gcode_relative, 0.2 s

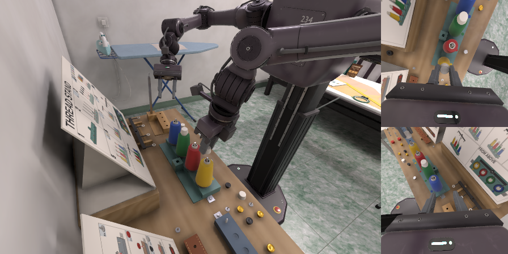R 514 -189 196, 31 59 -74, 89 -46 0, 43. L 520 124 185, 5 -21 -98, -97 -26 0, 23. Base. Camera 766 429 539, -42 -69 -60, -88 48 7

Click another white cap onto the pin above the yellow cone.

T2 G91 G1 X-0.4 Y1.3 Z-2.6 A0.0 B0.0 C0.0 S0.0
